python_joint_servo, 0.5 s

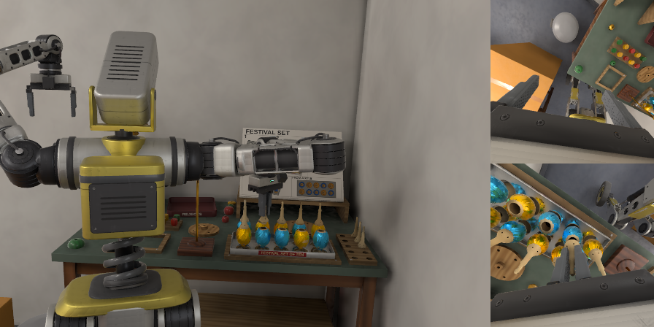R joints 77 126 -79 140 -85 84 -13, 180 -420 143, 0 0 -100, -47 88 0, 10. L joints 139 37 -109 78 -54 110 -140, 430 223 423, 0 0 -100, -2 -100 0, 110. Torso joints 383. Base. Camera -972 -19 547, 94 -27 -20, -27 -96 4
right.servo_j([1.341, 2.194, -1.373, 2.447, -1.477, 1.473, -0.224])
right.gripper.move(0.010)
left.servo_j([2.430, 0.643, -1.897, 1.359, -0.950, 1.919, -2.442])
left.gripper.move(0.110)
torso.move(0.383)
base.move(0.000, 0.000, 0.000)

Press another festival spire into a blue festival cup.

right.servo_j([1.314, 2.191, -1.472, 2.448, -1.558, 1.372, -0.223])
right.gripper.move(0.000)
